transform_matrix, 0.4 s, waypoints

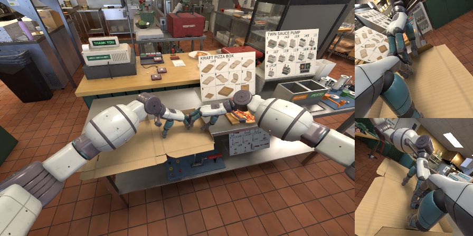R 703 -239 49, 10 36 -93, 28 89 37, 41, tips 22 35 152, 30 96 154, 6 95 154. L 717 -119 20, 2 -3 -100, -27 96 -3, 119, tips 21 14 151, 30 -130 153, 5 -130 155. Base. Head -11 42. Camera 183 -16 611, 73 -15 -67, -20 -98 0
right matrix: -0.955 0.278 0.102 0.703 0.296 0.886 0.356 -0.239 0.009 0.371 -0.929 0.049; gripper: 0.041; thumb: 0.022 0.035 0.152; index: 0.030 0.096 0.154; middle: 0.006 0.095 0.154
left matrix: -0.963 -0.269 0.023 0.717 -0.270 0.962 -0.027 -0.119 -0.015 -0.032 -0.999 0.020; gripper: 0.119; thumb: 0.021 0.014 0.151; index: 0.030 -0.130 0.153; middle: 0.005 -0.130 0.155
base: 0.000 0.000 0.000
head: -0.200 0.740

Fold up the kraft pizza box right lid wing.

right matrix: -0.955 0.278 0.102 0.695 0.296 0.887 0.355 -0.248 0.008 0.369 -0.929 0.085; gripper: 0.056; thumb: 0.022 0.020 0.153; middle: 0.006 0.097 0.155
left matrix: -0.965 -0.263 0.006 0.715 -0.263 0.965 0.001 -0.116 -0.006 -0.001 -1.000 0.002; gripper: 0.109; thumb: 0.020 0.008 0.152; middle: 0.007 -0.120 0.157
